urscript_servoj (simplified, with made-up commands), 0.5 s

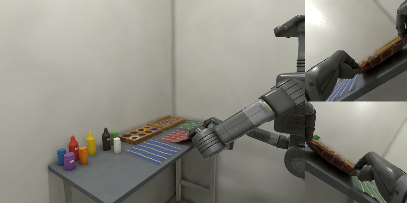R joints -1 5 -17 110 -6 -16 10, 512 -83 59, 78 21 -59, 57 16 81, 0, tips 10 49 120, 18 54 125, 3 56 126, -13 49 122, -28 51 109. L joints 51 39 -97 114 -46 -83 105, 488 111 60, 81 -2 -59, -59 0 -81, 0, tips 15 -42 125, 22 -51 126, 2 -47 124, -13 -47 121, -28 -49 109. Torso joints 323. Base. Camera -106 1029 448, 70 -70 -16, -71 -71 -3
right: servoj([-0.0162, 0.0845, -0.2897, 1.9121, -0.1026, -0.2715, 0.1678])
right: rq_move(255)
right: set_thumb([0.010, 0.049, 0.120])
right: set_index([0.018, 0.054, 0.125])
right: set_middle([0.003, 0.056, 0.126])
right: set_ring([-0.013, 0.049, 0.122])
right: set_little([-0.028, 0.051, 0.109])
left: servoj([0.8946, 0.6821, -1.6986, 1.9915, -0.8015, -1.4400, 1.8356])
left: rq_move(255)
left: set_thumb([0.015, -0.042, 0.125])
left: set_index([0.022, -0.051, 0.126])
left: set_middle([0.002, -0.047, 0.124])
left: set_ring([-0.013, -0.047, 0.121])
left: set_little([-0.028, -0.049, 0.109])
set_torso([0.323])
set_base([0.000, 0.000, 0.0000])

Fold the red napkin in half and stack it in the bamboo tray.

right: servoj([0.2142, 0.1805, -0.3708, 2.0369, -0.0668, -0.6992, 0.2935])
right: set_thumb([0.018, 0.070, 0.109])
right: set_index([0.019, 0.036, 0.117])
right: set_middle([0.004, 0.046, 0.121])
right: set_little([-0.027, 0.051, 0.109])
left: servoj([1.0696, 0.7329, -1.5883, 2.1367, -0.4390, -1.4148, 1.6539])
left: set_thumb([0.020, -0.076, 0.106])
left: set_index([0.019, -0.030, 0.115])
left: set_middle([0.005, -0.040, 0.120])
left: set_little([-0.027, -0.050, 0.109])
set_base([0.000, 0.000, -0.0001])
